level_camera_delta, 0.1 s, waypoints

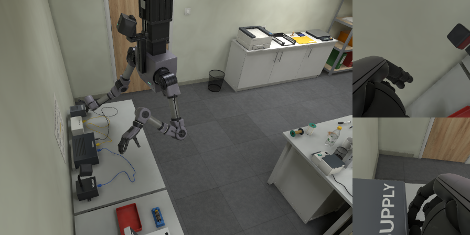R -743 1503 1797, -34 93 -10, 7 14 99, 0, tips 11 39 107, 22 55 110, 5 45 62, -12 43 55, -28 40 51. L -210 1109 998, 12 90 -41, 84 13 53, 96, tips 15 12 123, 26 -105 124, 5 -106 125, -16 -106 122, -40 -102 103. Base. Camera 1535, 4 65 76, 100 -6 0

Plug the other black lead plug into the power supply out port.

R495497496500498502501t508517490i499480485m500500500r500499501l500500500 L497499499500500500500t500500500 B500500500
